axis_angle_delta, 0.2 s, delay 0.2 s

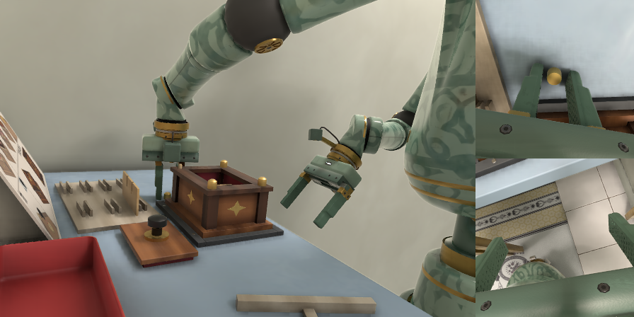R 315 76 10, 37 52 -77, 81 -59 -1, 110. L 570 191 12, 1 -2 -100, -71 -70 0, 26. Base. Camera 100 756 231, 48 -86 -18, -86 -50 9

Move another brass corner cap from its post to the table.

right position: 0.0 0.0 0.0
left position: -0.1 0.0 1.9
base: 0.0 0.0 0.0
